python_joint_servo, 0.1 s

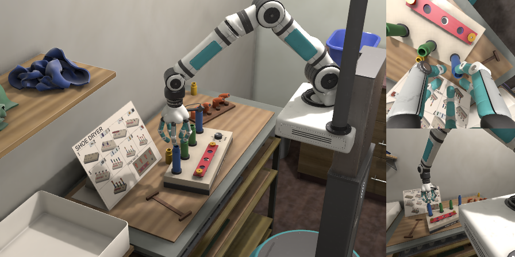R joints -37 35 96 1 49 -39, 511 347 211, -1 1 -100, 25 97 0, 41, tips 0 -27 147, 26 -8 147, 17 22 146, -18 24 147, -27 -9 146. Torso joints 788. Base. Camera -364 1903 1370, 39 -75 -53, -89 -46 0
arm.servo_j([-0.649, 0.620, 1.668, 0.014, 0.855, -0.674])
arm.gripper.move(0.041)
arm.move_thumb(0.000, -0.027, 0.147)
arm.move_index(0.026, -0.008, 0.147)
arm.move_middle(0.017, 0.022, 0.146)
arm.move_ring(-0.018, 0.024, 0.147)
arm.move_little(-0.027, -0.009, 0.146)
torso.move(0.788)
base.move(0.000, 0.000, 0.000)

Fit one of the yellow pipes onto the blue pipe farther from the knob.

arm.servo_j([-0.588, 0.632, 1.651, 0.009, 0.861, -0.633])
arm.move_thumb(0.000, -0.028, 0.146)
arm.move_index(0.027, -0.008, 0.146)
arm.move_middle(0.017, 0.023, 0.146)
arm.move_ring(-0.017, 0.023, 0.146)
